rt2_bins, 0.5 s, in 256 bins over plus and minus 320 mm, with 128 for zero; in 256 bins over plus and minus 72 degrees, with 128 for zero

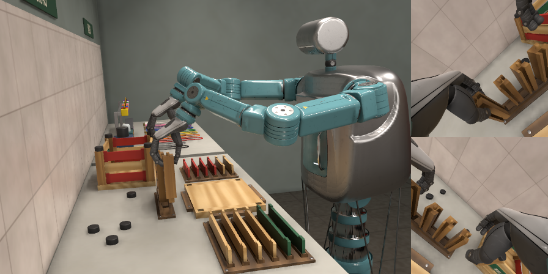R 656 -99 1071, -1 0 -100, 100 0 -1, 48, tips 15 15 124, 21 78 126, 4 79 125. L 661 97 1028, 0 0 -100, -100 0 0, 28, tips 15 -25 124, 21 -67 125, 4 -68 125. Base. Camera 735 1334 1338, -15 -97 -19, -98 17 -5

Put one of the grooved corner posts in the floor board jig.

0 136 133 118 128 129 129 138 128 128 128 128 127 128 128 127 128 99 140 127 128 128 128 220 128 128 128 128 128 128 128 128 128 128 128 128
